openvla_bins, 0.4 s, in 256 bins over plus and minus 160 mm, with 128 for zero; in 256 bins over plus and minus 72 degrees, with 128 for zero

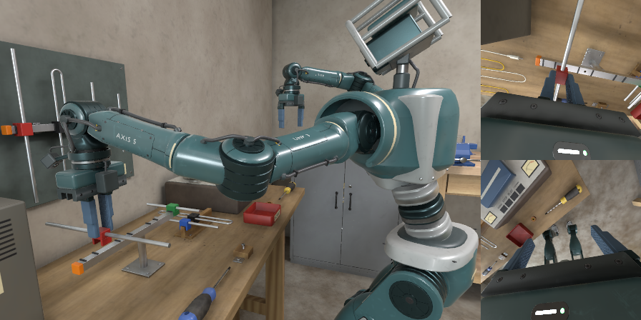R 208 -146 1124, 2 98 18, 75 -13 65, 110. L -269 130 529, 4 98 19, 38 -19 91, 21. Base. Camera 366, -2 -98 -18

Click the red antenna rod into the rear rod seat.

128 128 128 128 128 128 255 122 140 117 128 128 128 0 128 128 128
